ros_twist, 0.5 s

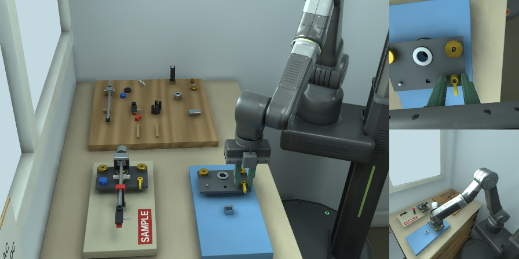R 245 508 72, 0 0 -100, -95 -32 0, 24. Base. Camera 162 1512 888, 18 -81 -55, -97 -24 4

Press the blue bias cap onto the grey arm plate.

twist: {linear: {x: 0.088, y: -0.072, z: 0.076}, angular: {x: -0.01, y: 0.01, z: 0.05}}
gripper: {position: 0.036}
cmd_vel: {linear: {x: 0.000, y: 0.000}, angular: {z: 0.000}}
